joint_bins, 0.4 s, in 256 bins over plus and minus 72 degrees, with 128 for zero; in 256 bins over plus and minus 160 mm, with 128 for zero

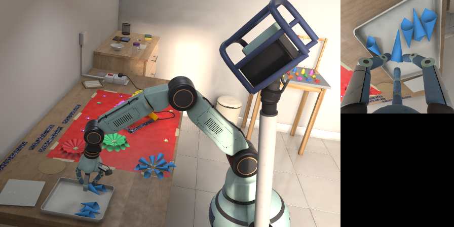R joints -11 32 85 -6 47 -23, 556 104 823, 10 -2 -100, 80 60 7, 33, tips 0 -24 148, 19 11 145, -24 13 147. Torso joints 158. Base. Camera 218 1137 1722, 4 -89 -45, -99 -11 13

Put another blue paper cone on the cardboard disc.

138 109 161 133 117 188 53 128 128 128 128 128 128 128 128 128 128 128 128 128
